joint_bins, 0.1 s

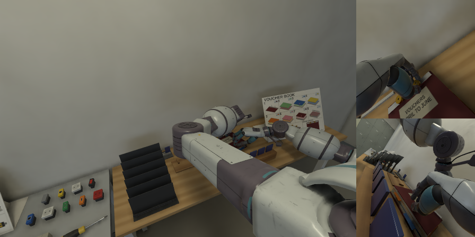R joints 44 31 -40 85 101 -39 -65, 733 -25 66, 25 53 -81, 34 74 58, 6, tips 21 45 152, 33 71 155, 9 72 154. L joints 89 20 -97 73 41 -61 76, 857 0 66, 0 2 -100, -100 -9 0, 13, tips 22 -40 153, 34 -75 155, 8 -72 154. Torso joints 534. Base. Camera 10 429 822, 83 -11 -55, -20 -97 -10

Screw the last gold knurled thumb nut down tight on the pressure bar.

128 128 128 128 128 128 128 41 128 128 128 128 128 128 128 128 128 129 132 126 129 138 145 100 1 128 128 128 128 128 128 128 128 128 128 128 128 128
